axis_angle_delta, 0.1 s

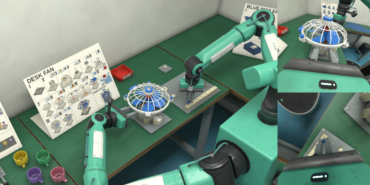R 486 -137 61, 0 0 -100, 72 69 0, 10. L 587 148 101, -2 -97 -25, -100 2 -1, 31. Base. Camera -219 899 1168, 54 -53 -65, -69 -72 1

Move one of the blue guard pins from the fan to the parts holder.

right position: 0.0 0.0 -0.4; gripper: 0.0
left position: 0.0 0.0 0.0; rotation: 0.82 0.57 0.05 0.3; gripper: 0.1
base: 0.0 0.0 0.0
